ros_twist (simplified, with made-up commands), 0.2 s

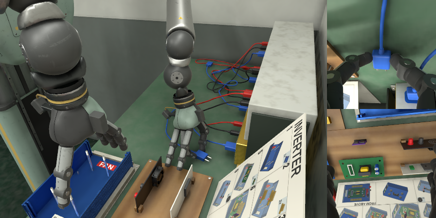R 474 -282 215, 0 0 -100, 0 100 0, 126, tips 0 -75 145, 23 74 147, 0 74 147, -23 74 147. L 579 18 21, 30 -17 -94, 32 94 -7, 22, tips 0 20 145, 23 -102 129, 0 -19 147, -23 -102 130. Base. Camera 759 -521 567, -38 73 -57, 91 42 -7

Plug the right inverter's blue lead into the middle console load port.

right_twist: {linear: {x: 0.000, y: 0.000, z: 0.000}, angular: {x: 0.00, y: 0.00, z: 0.00}}
right_gripper: {position: 0.126}
right_thumb: {thumb_x: 0.000, thumb_y: 0.000, thumb_z: 0.000}
right_index: {index_x: 0.000, index_y: 0.000, index_z: 0.000}
right_middle: {middle_x: 0.000, middle_y: 0.000, middle_z: 0.000}
right_ring: {ring_x: 0.000, ring_y: 0.000, ring_z: 0.000}
left_twist: {linear: {x: -0.011, y: 0.027, z: 0.057}, angular: {x: 0.00, y: 0.00, z: 0.00}}
left_gripper: {position: 0.004}
left_thumb: {thumb_x: 0.000, thumb_y: -0.100, thumb_z: -0.068}
left_index: {index_x: 0.000, index_y: 0.025, index_z: 0.022}
left_middle: {middle_x: 0.000, middle_y: 0.133, middle_z: -0.113}
left_ring: {ring_x: 0.000, ring_y: 0.021, ring_z: 0.018}
cmd_vel: {linear: {x: 0.000, y: 0.000}, angular: {z: 0.00}}
